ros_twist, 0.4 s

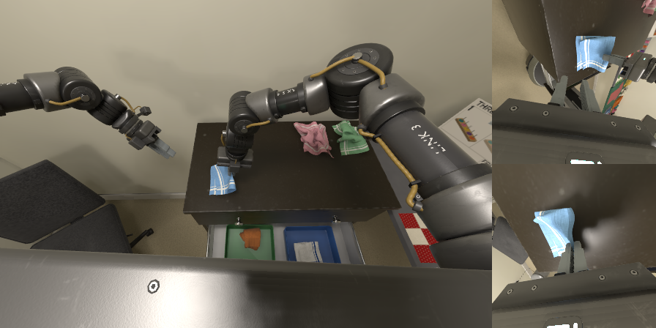R 467 70 456, 0 17 -99, 6 -98 -17, 3. L 485 280 533, -16 -59 -79, -21 -76 61, 26. Base. Camera 120 3 1051, 54 2 -84, 4 -100 0

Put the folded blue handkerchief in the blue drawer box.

right_twist: {linear: {x: -0.018, y: 0.028, z: 0.091}, angular: {x: 0.16, y: -0.03, z: 0.00}}
right_gripper: {position: 0.005}
left_twist: {linear: {x: 0.000, y: 0.000, z: 0.000}, angular: {x: 0.00, y: 0.00, z: 0.00}}
left_gripper: {position: 0.026}
cmd_vel: {linear: {x: 0.000, y: 0.000}, angular: {z: 0.000}}
